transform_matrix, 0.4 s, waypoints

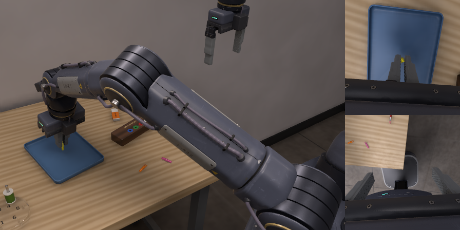R 440 -67 295, 0 0 -100, 0 -100 0, 110. L 680 302 48, 26 -1 -97, -1 -100 1, 6. Camera -44 634 663, 56 -60 -56, -71 -71 5
right matrix: 1.000 -0.001 -0.002 0.440 -0.001 -1.000 -0.001 -0.067 -0.002 0.001 -1.000 0.295; gripper: 0.110
left matrix: 0.966 -0.006 0.257 0.680 -0.004 -1.000 -0.008 0.302 0.257 0.006 -0.966 0.048; gripper: 0.006

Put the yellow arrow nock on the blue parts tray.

right matrix: 1.000 -0.001 -0.002 0.440 -0.001 -1.000 -0.001 -0.068 -0.002 0.001 -1.000 0.295
left matrix: 0.966 0.003 0.260 0.680 0.002 -1.000 0.004 0.302 0.260 -0.003 -0.966 0.046; gripper: 0.000
